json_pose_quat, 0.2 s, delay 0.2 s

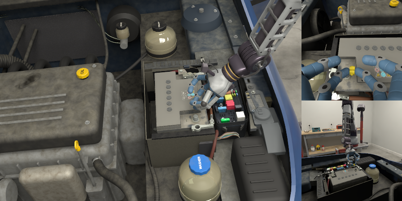R 833 -247 59, 74 0 -67, 0 -100 0, 38, tips 18 -27 131, 18 27 131, -18 13 147, -18 -12 147. Camera 923 535 889, 5 -70 -72, -99 4 -11
{"arm": {"position": [0.833, -0.247, 0.059], "rotation": [0.001, -0.915, 0.002, -0.404], "gripper": 0.038, "thumb": [0.018, -0.027, 0.131], "index": [0.018, 0.027, 0.131], "middle": [-0.018, 0.013, 0.147], "ring": [-0.018, -0.012, 0.147]}}

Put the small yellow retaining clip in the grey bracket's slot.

{"arm": {"position": [0.745, -0.269, 0.062], "rotation": [0.001, -0.915, 0.001, -0.402], "index": [0.018, 0.028, 0.131], "middle": [-0.018, 0.009, 0.146], "ring": [-0.018, 0.001, 0.142]}}
